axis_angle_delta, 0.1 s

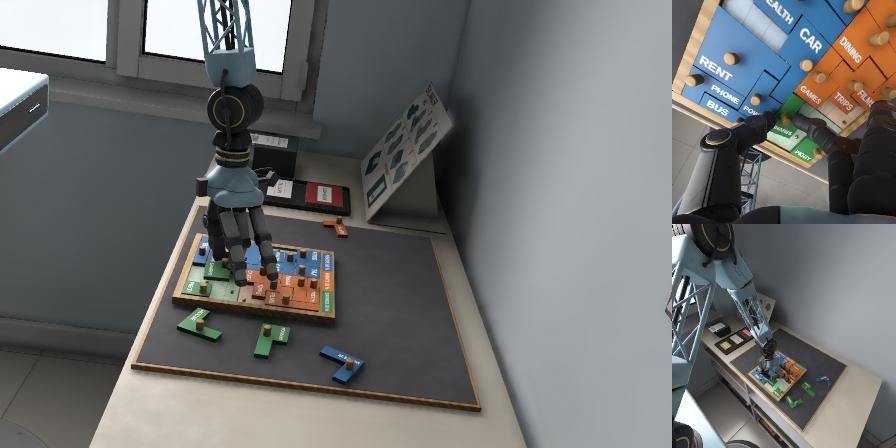R 537 105 59, 4 -5 -100, 57 -82 6, 21, tips 0 -22 176, 30 115 165, 0 22 178, -30 110 168. Base. Camera 622 -1199 706, 8 92 -39, 99 -2 15

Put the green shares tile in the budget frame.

position: 0.0 0.0 1.6; gripper: 2.0; thumb: 0.0 0.0 0.0; index: 0.0 0.8 -0.7; middle: 0.0 -0.1 0.0; ring: 0.0 1.1 -0.8
base: 0.0 0.0 0.0
